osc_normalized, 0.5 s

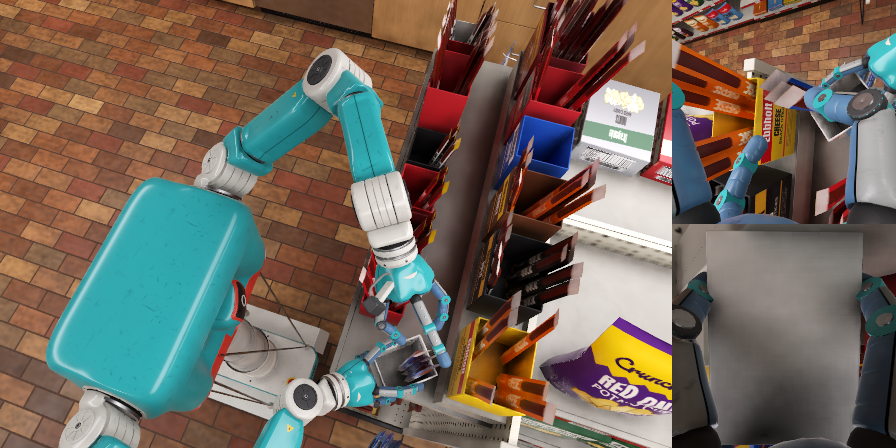R 482 0 65, 67 55 -50, -17 77 61, 111, tips 0 -63 125, 62 0 125, 0 61 125, -63 0 125. L 485 38 288, 49 -55 -68, -77 -64 -4, 43, tips 0 29 123, 96 0 108, 0 -28 123, -96 0 108. Camera 413 -115 974, -13 37 -92, 95 32 -1

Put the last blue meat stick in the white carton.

[0.000, 0.001, -0.007, 0.000, 0.000, 0.000, -0.86, -0.013, -0.066, -0.013, 0.140, 0.000, -0.010, -0.044, 0.138, -0.010, -0.113, 0.000, -0.011, -0.386, 0.518, 0.268, 0.000, 0.000, 0.000, 0.32, 0.000, 0.000, 0.000, 0.000, 0.000, 0.000, 0.000, 0.000, 0.000, 0.000, 0.000, 0.000]
